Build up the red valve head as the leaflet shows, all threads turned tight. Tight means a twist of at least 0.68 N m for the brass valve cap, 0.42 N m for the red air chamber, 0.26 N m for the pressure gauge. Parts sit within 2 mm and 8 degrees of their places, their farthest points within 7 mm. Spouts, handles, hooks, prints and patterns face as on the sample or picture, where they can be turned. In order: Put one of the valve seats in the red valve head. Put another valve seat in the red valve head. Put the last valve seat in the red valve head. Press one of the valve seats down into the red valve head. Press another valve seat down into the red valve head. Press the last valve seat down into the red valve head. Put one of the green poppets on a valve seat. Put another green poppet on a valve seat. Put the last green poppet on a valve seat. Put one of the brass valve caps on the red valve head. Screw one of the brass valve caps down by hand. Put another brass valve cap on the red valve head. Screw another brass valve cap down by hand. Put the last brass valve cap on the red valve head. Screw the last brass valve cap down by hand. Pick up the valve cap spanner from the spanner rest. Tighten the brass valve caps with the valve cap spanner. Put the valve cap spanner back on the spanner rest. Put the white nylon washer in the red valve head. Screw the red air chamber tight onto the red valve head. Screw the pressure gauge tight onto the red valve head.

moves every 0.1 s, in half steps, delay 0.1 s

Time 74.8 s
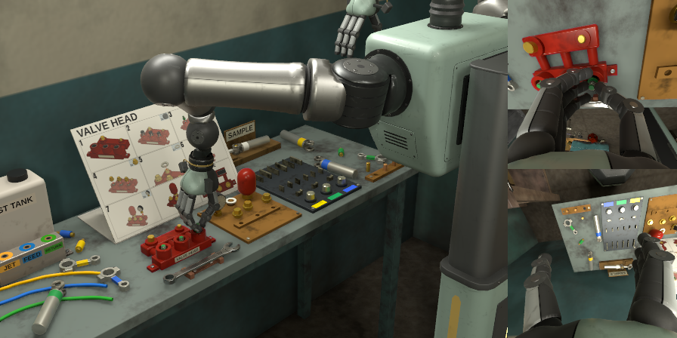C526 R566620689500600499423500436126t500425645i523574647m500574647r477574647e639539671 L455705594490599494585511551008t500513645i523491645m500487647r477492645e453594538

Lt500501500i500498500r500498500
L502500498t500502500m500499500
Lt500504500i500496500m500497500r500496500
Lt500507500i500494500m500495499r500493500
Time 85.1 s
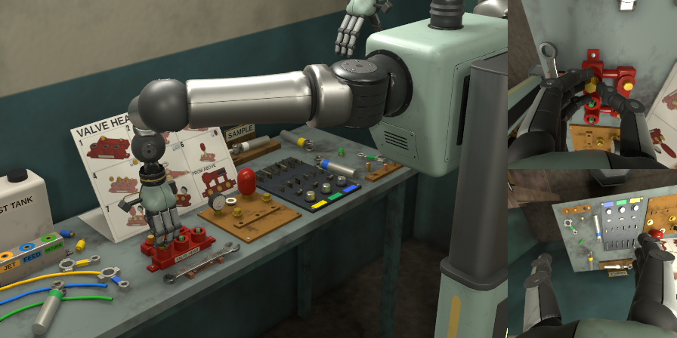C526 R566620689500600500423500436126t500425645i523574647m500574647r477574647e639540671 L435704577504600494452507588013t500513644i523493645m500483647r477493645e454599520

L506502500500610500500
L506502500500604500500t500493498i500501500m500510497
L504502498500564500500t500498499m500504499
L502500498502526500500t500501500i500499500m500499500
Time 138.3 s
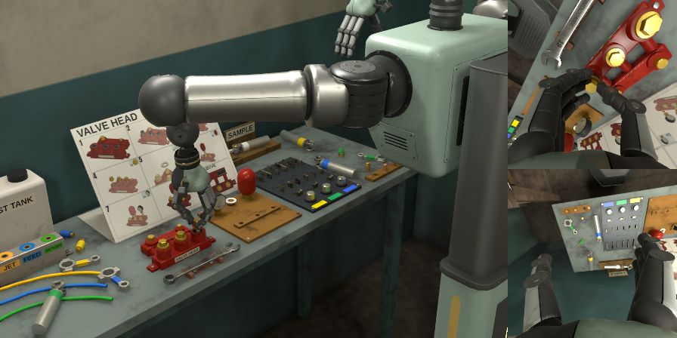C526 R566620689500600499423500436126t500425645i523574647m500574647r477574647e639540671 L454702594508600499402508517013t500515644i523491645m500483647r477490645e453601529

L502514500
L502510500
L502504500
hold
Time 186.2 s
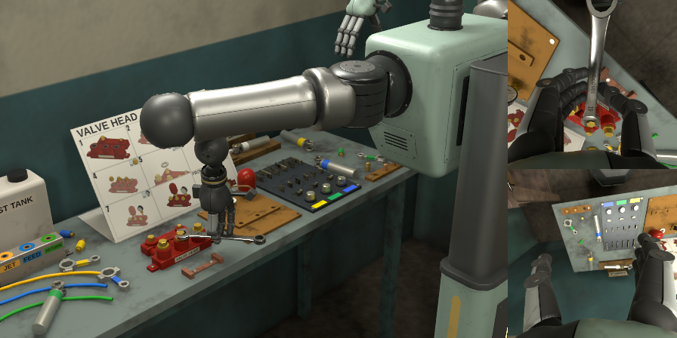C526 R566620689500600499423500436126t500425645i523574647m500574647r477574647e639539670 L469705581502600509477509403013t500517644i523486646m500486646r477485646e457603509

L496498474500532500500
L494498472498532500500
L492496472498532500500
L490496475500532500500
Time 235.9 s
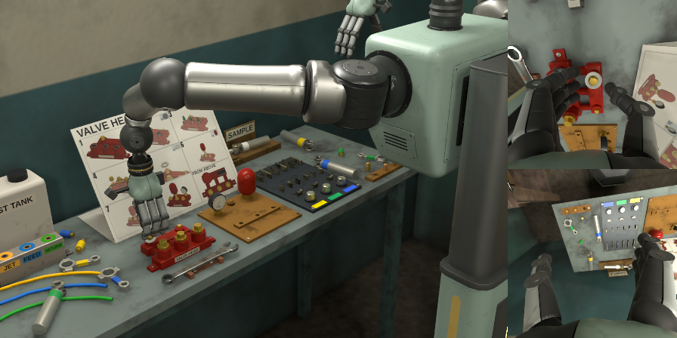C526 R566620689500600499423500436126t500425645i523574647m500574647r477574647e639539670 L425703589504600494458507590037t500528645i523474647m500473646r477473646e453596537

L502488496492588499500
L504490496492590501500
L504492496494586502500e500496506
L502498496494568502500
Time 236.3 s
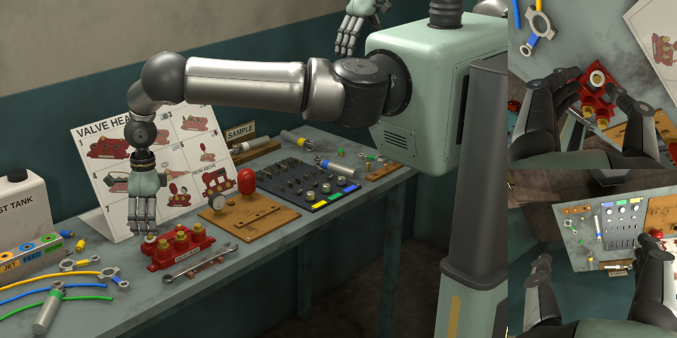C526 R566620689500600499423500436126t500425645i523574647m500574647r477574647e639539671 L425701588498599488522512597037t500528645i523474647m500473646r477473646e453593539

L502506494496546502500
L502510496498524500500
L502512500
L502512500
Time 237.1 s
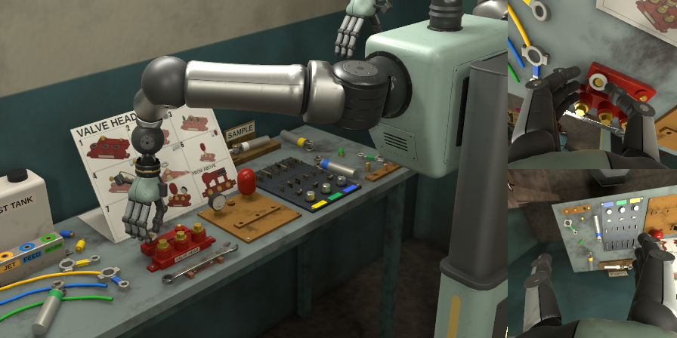C526 R566620689500600499423500436126t500425645i523574647m500574647r477574647e639539671 L425706587494599487549514586038t500529645i523474647m500473646r477473646e453597539

L504480498
L502466500
L502470500
L502482500
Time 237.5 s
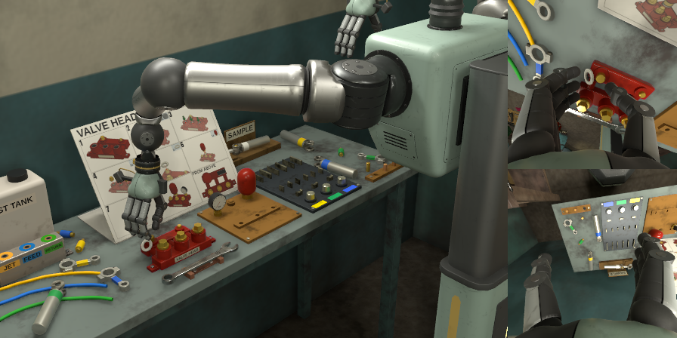C526 R566620689500600499423500436126t500425645i523574647m500574647r477574647e639539670 L425701587494599487549514586038t500529645i523474647m500473646r477473646e453595537

hold
L502498500
hold
L502498498500502502500
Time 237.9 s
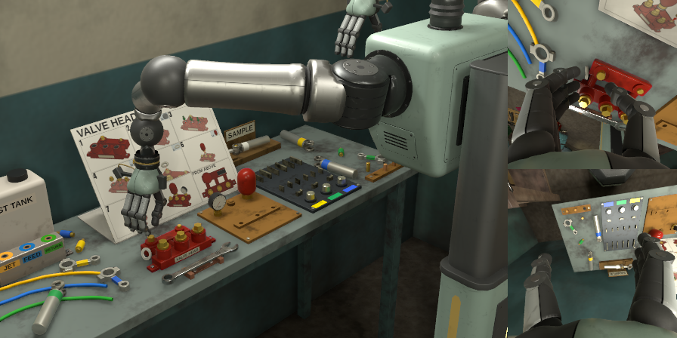C526 R566620689500600499423500436126t500425645i523574647m500574647r477574647e639539670 L425700587494599487549514586038t500529645i523474647m500473646r477473646e453594537

L499508484502510500500
L494518468504518498500
L491524459506522498500
L491528459506522498500
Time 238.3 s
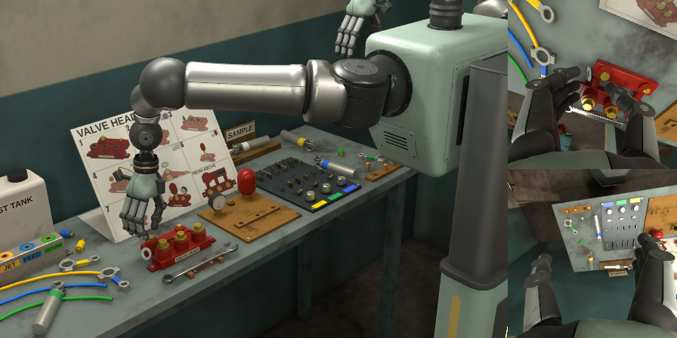C526 R566620689500600499423500436126t500425645i523574647m500574647r477574647e639539670 L424703583494599489556512582038t500529645i523474647m500473646r477473646e453596531

L494528468504518498500
L497526482502510498500e499522488
L497520490e500522500
L496514494e498512504
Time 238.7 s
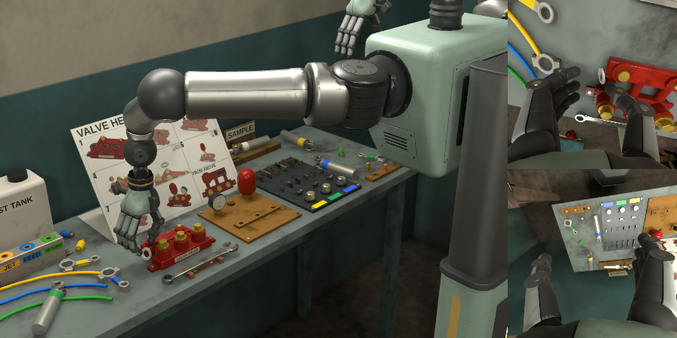C526 R566620689500600500423500436126t500425645i523574647m500574647r477574647e639539670 L422710577494600493565509575038t500529645i523474647m500473646r477473646e453600527

L494504496e501504508
L492500495e498504504
L491500491
L489502489
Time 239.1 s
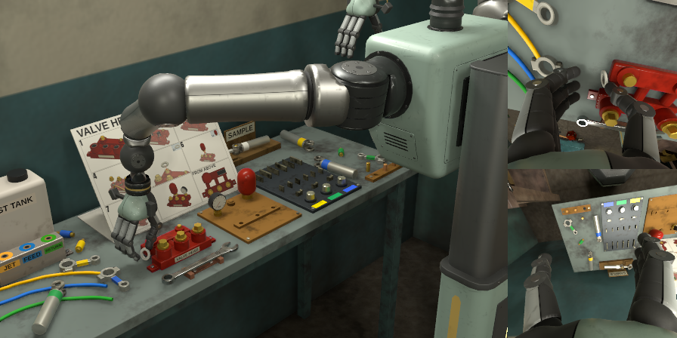C526 R566620689500600499423500436126t500425645i523574647m500574647r477574647e639539671 L421711577494600493565509575037t500529645i523474647m500473646r477473646e453600526

L489502489
L491498489
hold
hold
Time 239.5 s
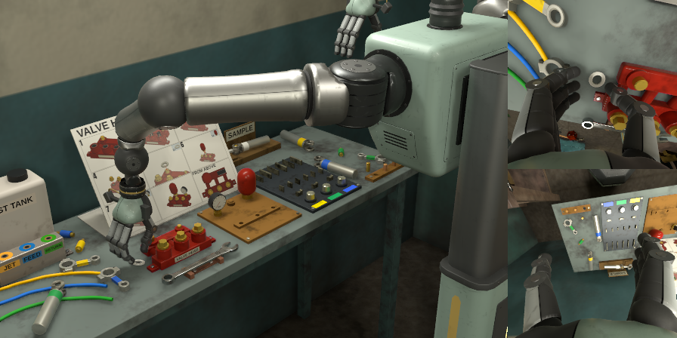C526 R566620689500600499423500436126t500425645i523574647m500574647r477574647e639539671 L418711574494600493565509575038t500529645i523474647m500473646r477473646e453601526

hold
L502498500
L502496500
L502480500
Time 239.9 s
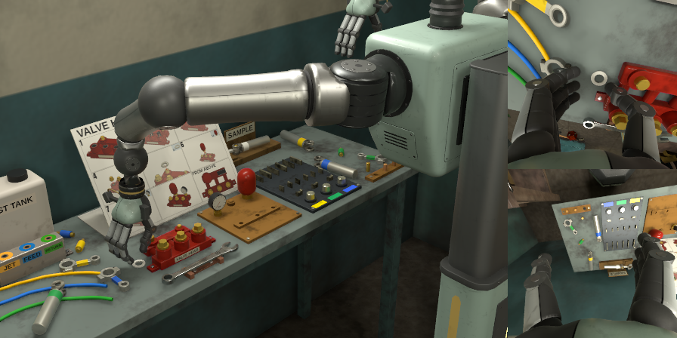C526 R566620689500600499423500436126t500425645i523574647m500574647r477574647e639539671 L418711574494600493565509575038t500529645i523474647m500473646r477473646e453601526

L502458500
L502434500
L504424498
L504432500
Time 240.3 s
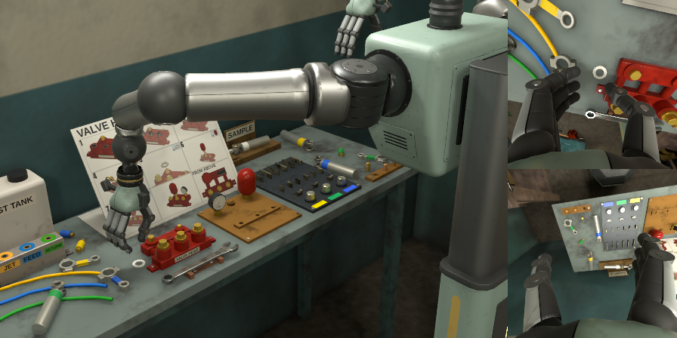C526 R566620689500600499423500436126t500425645i523574647m500574647r477574647e639539671 L418699574494600493565509575038t500529645i523474647m500473646r477473646e454596522

L504452498
L502474500
L502492500
hold
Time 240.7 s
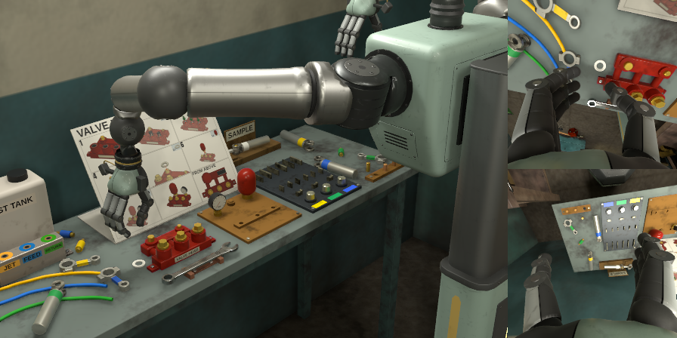C526 R566620689500600499423500436126t500425645i523574647m500574647r477574647e639539671 L418693574494600493565509575038t500529645i523474647m500473646r477473646e454594520

hold
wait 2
Lt500502501i500495501m500497501r500496501
Lt500514504i500483502m500486504r500481503
Lt500526504i500450498m500470504r500454500
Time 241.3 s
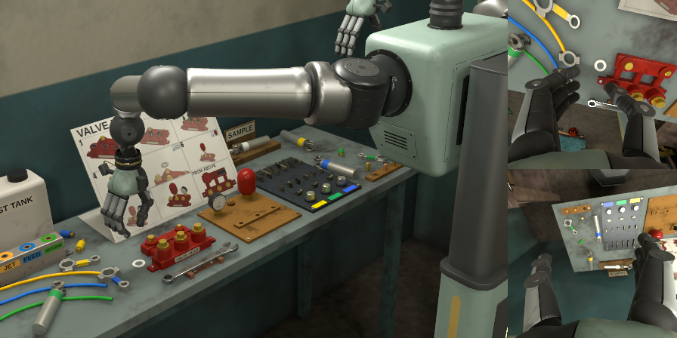C526 R566620689500600499423500436126t500425645i523574647m500574647r477574647e639539671 L418693574494600493565509575044t500531646i523468648m500469648r477468648e454594521

Lt500538501i500438488m500460500r500441490
Lt500535497i500448484m500466496r500451486
Lt500524496r500471486
Lt500515496i500487491r500487491
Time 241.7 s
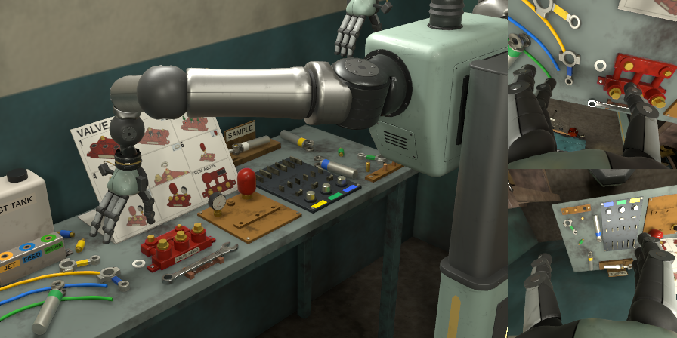C526 R566620689500600499423500436126t500425645i523574647m500574647r477574647e639539671 L418693574494600493565509575124t500570647i523405635m500428647r477407637e454594521

Li500491493r500489491
Lt500504498
L504488500500496500500t500498499m500504500
L504474500500488500500t500493499m500508500
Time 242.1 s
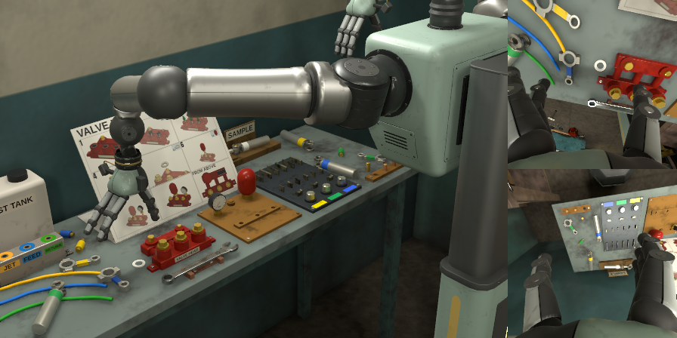C526 R566620689500600499423500436126t500425645i523574647m500574647r477574647e639539671 L418692574495600493564509576126t500574645i523398630m500427646r477398630e454594520

L504474502500464500500t500491500i500499499m500510500
L504490502500432500500t500490500m500510500
L504506502502412500500t500490500m500510500
L502512502502404500500t500492500m500511500e497508516
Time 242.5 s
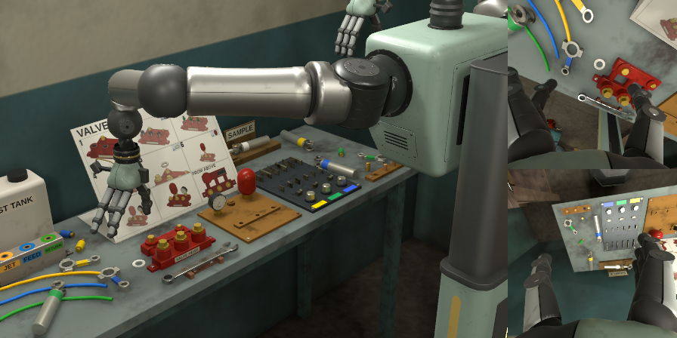C526 R566620689500600499423500436126t500425645i523574647m500574647r477574647e639539671 L419690574498600491526509596105t500563645i523398629m500440647r477398629e454594522

L502514500502402500500t500493500m500512500e497510516
L504514500502402502500t500494500m500512500e499502512
L504514500502402502500t500493499m500512496e499504508
L504512502502402502500t500493500m500512492e498510504
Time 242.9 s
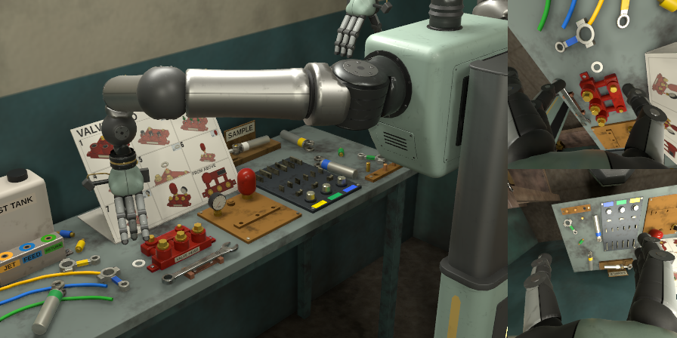C526 R566620689500600499423500436126t500425645i523574647m500574647r477574647e639540670 L419694575505600494446508584080t500554645i523397629m500457645r477398629e454595524

L504514500502402502500t500492500m500511488
L504516500502402504500t500491499m500510488
L504516500500402504500t500491495m500510491
L504514500500402502500t500490492m500510495
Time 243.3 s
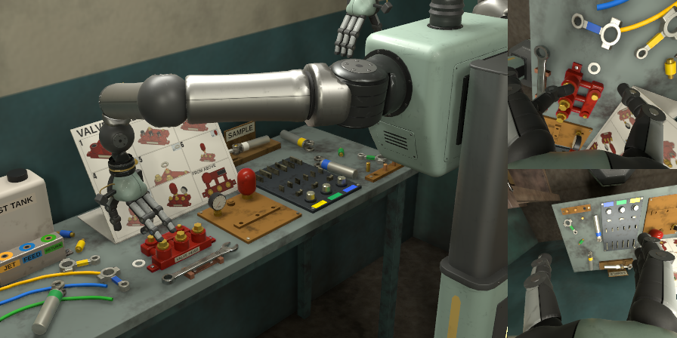C526 R566620689500600499423500436126t500425645i523574647m500574647r477574647e639539671 L419698575506600498404506526056t500545643i523397629m500470631r477398629e454599522

L504514500500402502500t500491489m500503498
Re494502500 L506514500500402504500t500490487m500503500e501510492
L506514502500404504500t500490490m500502500
L504512502500402504500t500491494
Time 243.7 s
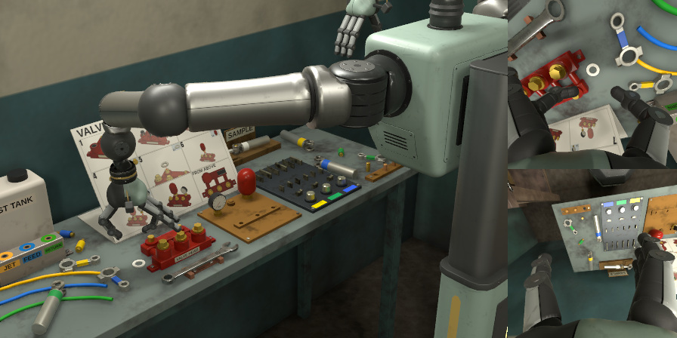C526 R566620689500600499423500436126t500425645i523574647m500574647r477574647e639539671 L419701575504600501411504455039t500532629i523397629m500475631r477398629e454602519

L504514500498402502500t500493498m500502500
L506514500498402502500t500504504i500501501m500503499r500500501
L504516502498404502500t500497501i500500501m500501500r500499500
L504516502498402502500e499510508
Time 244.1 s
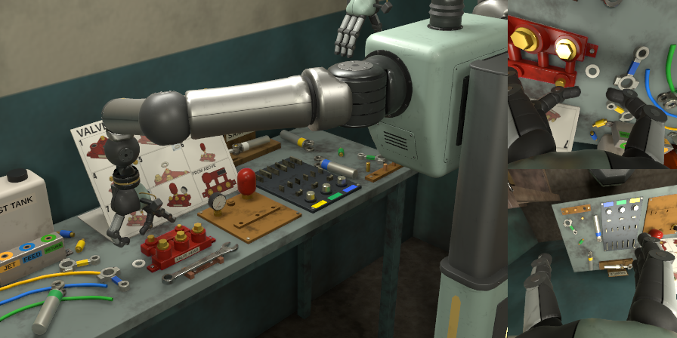C526 R566620689500600499423500436126t500425645i523574647m500574647r477574647e639539670 L420705576502600501455502411036t500530630i523397629m500477630r477397629e455606518

L504520502498402500500
L506526502498404500500
L506532500498420500500i500499499
L504534500498448502500
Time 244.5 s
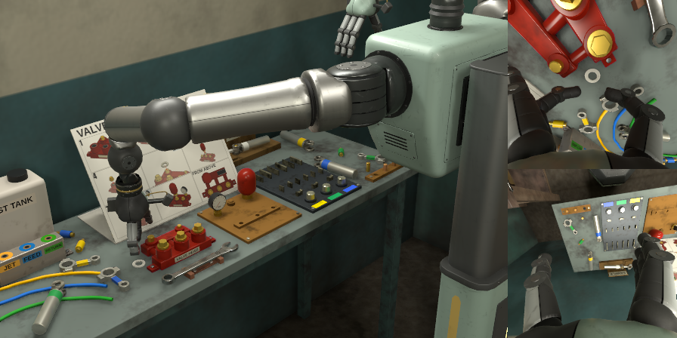C526 R566620689500600499423500436126t500425645i523574647m500574647r477574647e639540670 L420712576501600500526500404032t500526629i523399630m500476630r477397629e455609520

L502528500498472500500
L502512500
hold
hold
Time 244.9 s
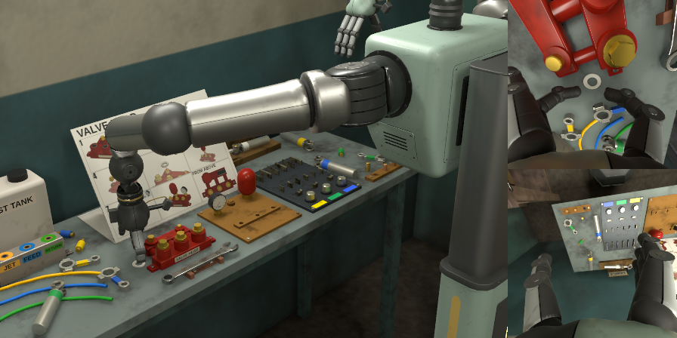C526 R566620689500600499423500436126t500425645i523574647m500574647r477574647e639540670 L420714576502600499533499406032t500526629i523399630m500476630r477397629e454611521

L502506500
L500518502502500502500
L500526502
L500526500
L500520500
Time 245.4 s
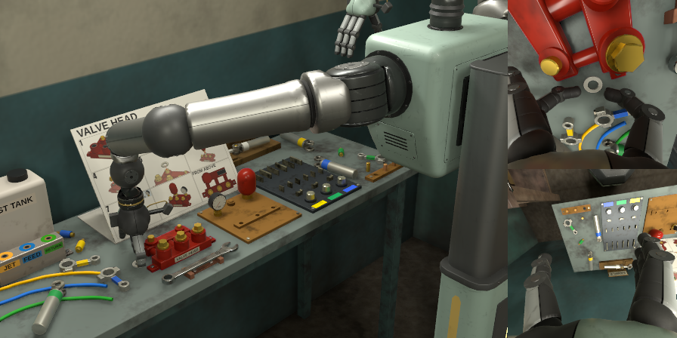C526 R566620689500600499423500436126t500425645i523574647m500574647r477574647e639540670 L419719576501600500533500406031t500526629i523399630m500476630r477397629e455614522

L502512498t500499500m500502500
L504506498t500495500m500505500
L504502500
Lm500505500
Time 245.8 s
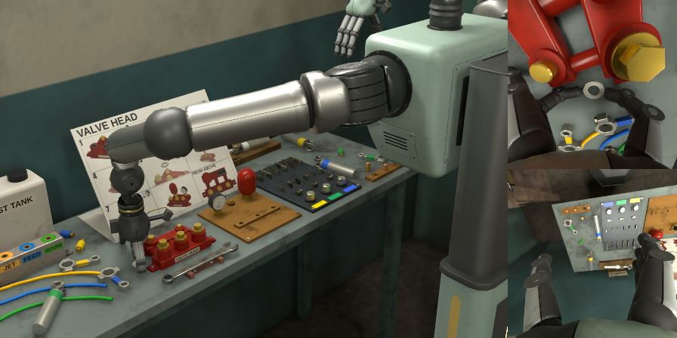C526 R566620689500600499423500436126t500425645i523574647m500574647r477574647e639540670 L419722576501600500533500406027t500524629i523399630m500479630r477397629e455615523

Lt500499500m500502500
Lt500500499i500499499m500503499r500502501
Lt500499499i500503502m500505498r500505505
Li500506505r500506505
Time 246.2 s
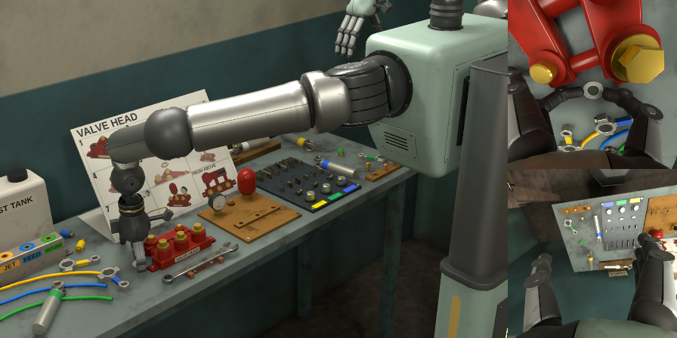C526 R566620689500600499423500436126t500425645i523574647m500574647r477574647e639540670 L419722576501600500533500406024t500523629i523400632m500481630r477400631e455615523

L502500498t500497499i500507505m500505498r500506505
Lt500496499i500506505r500506505
Li500506504r500506505
Li500505504r500506505
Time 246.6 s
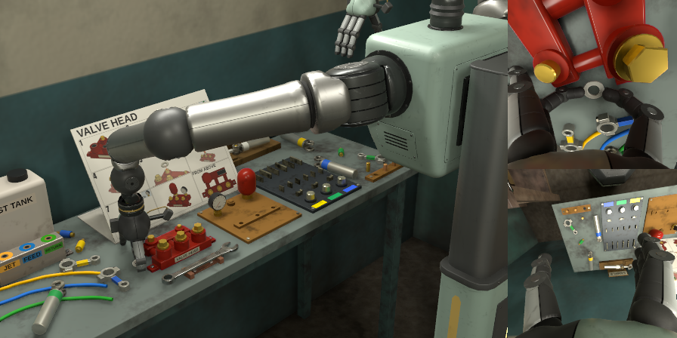C526 R566620689500600499423500436126t500425645i523574647m500574647r477574647e639540670 L419721577500600502533501406024t500523629i523403634m500482630r477403634e455615522

Lr500506505
Li500506505
L504500494
L504496494496500498500
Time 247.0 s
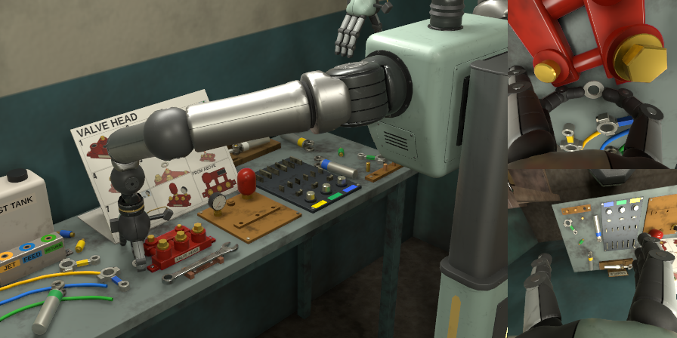C526 R566620689500600499423500436126t500425645i523574647m500574647r477574647e639540670 L419721577500600502533502406024t500523629i523404635m500482630r477404635e455614522

L504492496
L504486496
L504482498
L504478500
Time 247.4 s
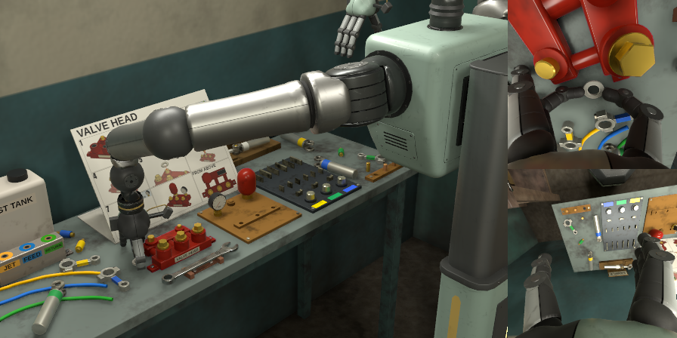C526 R566620689500600499423500436126t500425645i523574647m500574647r477574647e639540670 L419719576501600501533500406024t500523629i523409639m500482630r477408638e455613522

L506464504498504500500e496482506
L509450513500514500500e495476508
L523444545500536500500
L535452566500556500500
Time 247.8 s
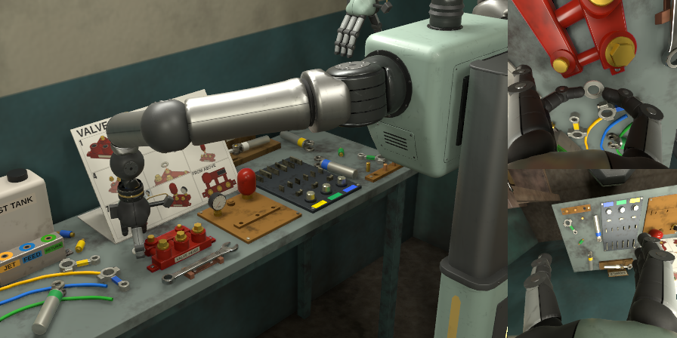C526 R566620689500600500423500436126t500425645i523574647m500574647r477574647e639539671 L421710580501600500521500402024t500523629i523409639m500482630r477409638e454609523

L532474562500552500500
L523496545500538500500
L513504519
L506502504500506500500
